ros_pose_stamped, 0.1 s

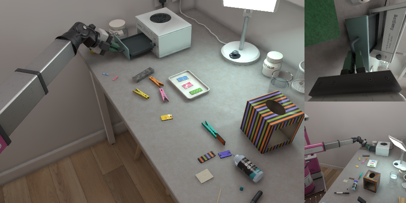R 59 1011 45, 55 55 -63, 44 44 78, 7. Camera 541 66 690, -24 69 -69, 96 28 -6
pose: {position: {x: 0.0589, y: 1.0113, z: 0.0454}, orientation: {x: 0.345, y: 0.833, z: 0.399, w: 0.166}}
gripper: {position: 0.0073}

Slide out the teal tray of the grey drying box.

pose: {position: {x: 0.0568, y: 1.0093, z: 0.0458}, orientation: {x: 0.344, y: 0.834, z: 0.398, w: 0.166}}
gripper: {position: 0.0000}
